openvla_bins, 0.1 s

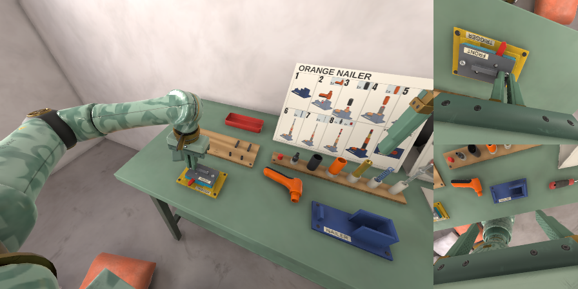R 321 17 228, 0 73 68, 92 27 -29, 110. L -81 66 515, -1 73 69, -94 -24 24, 8. Base. Head 24 43. Camera 448, 0 -73 -69

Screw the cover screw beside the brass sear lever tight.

128 128 128 128 128 128 255 127 128 128 129 106 107 23 128 128 128 128 128
